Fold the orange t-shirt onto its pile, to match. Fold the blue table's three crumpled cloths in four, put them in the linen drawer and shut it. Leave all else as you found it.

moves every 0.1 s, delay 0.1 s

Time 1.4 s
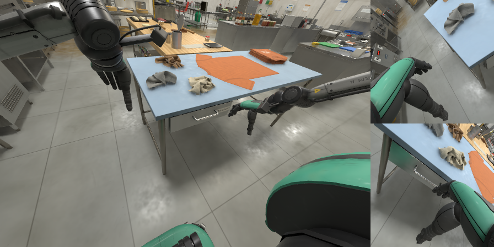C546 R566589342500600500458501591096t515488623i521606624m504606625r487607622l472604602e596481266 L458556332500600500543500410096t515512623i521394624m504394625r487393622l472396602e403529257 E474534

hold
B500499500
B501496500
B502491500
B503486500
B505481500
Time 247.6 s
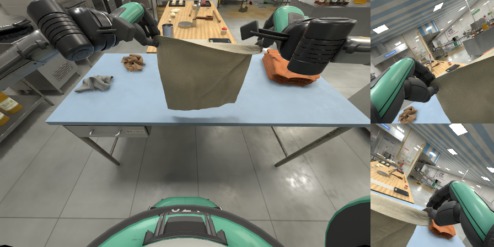C553 R556539353507572569526432569000t516546622i521557625m504555624r487552622l472554609e618514257 L475537354537574556479565427000t517457623i521445625m504450626r487453622l472450609e381545269 E500548

R500512490498498501500 L500509487499499500500
R500514490498498501500 L500510487498499500500
R499516490497499501500 L500511488
R499516490497499501500 L500513489498500501500
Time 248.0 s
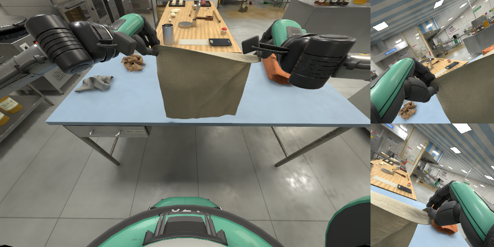C553 R555545349505574567525434571000t516546622i521557625m504555624r487552622l472554609e620517254 L475542349536575555480564426000t517457623i521445625m504450626r487453622l472450609e379546266 E500548

R499516491498498501500 L500513490498499501500
R500517492498498501500e505514494 L499514491
R500518493497498501500e504513495 L500516492498499500500
R501519493e503508495 L500517493497500501500
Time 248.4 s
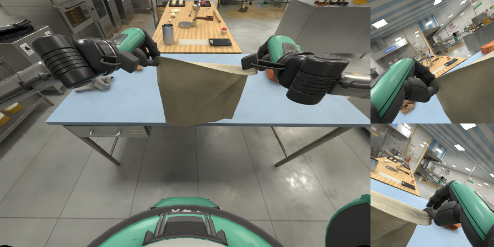C553 R555553345502577564524437574000t516546622i521557625m504555624r487552622l472554609e621522252 L475548345535577553481562424000t517457623i521445625m504450626r487453622l472450609e378547263 E500548

R500521494498499500500 L500519494497500501500
R499522494497499501500 L500521495497500501500
R500524495497500501500 L500519497
R501524496497500501500 L500516499498500500500
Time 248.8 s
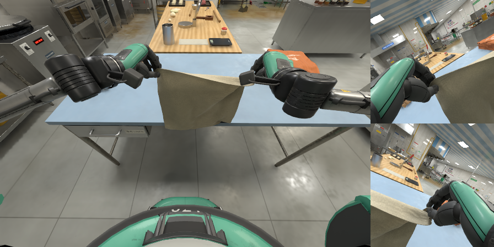C553 R555562342501579561524440577000t516546622i521557625m504555624r487552622l472554609e622525251 L475556343534579550480559421000t517457623i521445625m504450626r487453622l472450609e378549261 E500548

R500520498 L500512504
R500516500498500500500 L500509510499500500500
R500512506 L500506517
R500509514 L500504522
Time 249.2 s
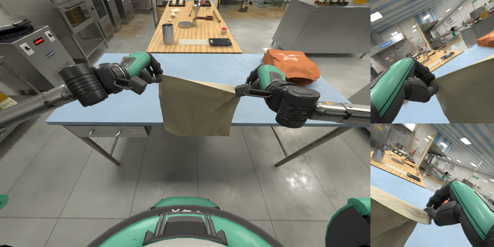C553 R555569342500581559524442578000t516546622i521557625m504555624r487552622l472554609e622526253 L475561346534580549480557421000t517457623i521445625m504450626r487453622l472450609e378551262 E500548

R500506521 L500504526
R500505526 L500505527e508503513
R500505528 L500506526e508502512
R500505528 L500506524
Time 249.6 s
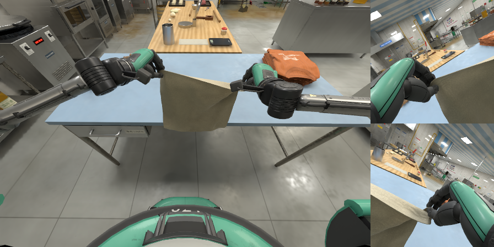C553 R555572353501581559524443578000t516546622i521557625m504555624r487552622l472554609e618524261 L475563358534580549480557420000t517457623i521445625m504450626r487453622l472450609e383553268 E500548

R500506525 L500507520
R500509521 L500509518
R500510519 L500511517
R500512517 L500513516
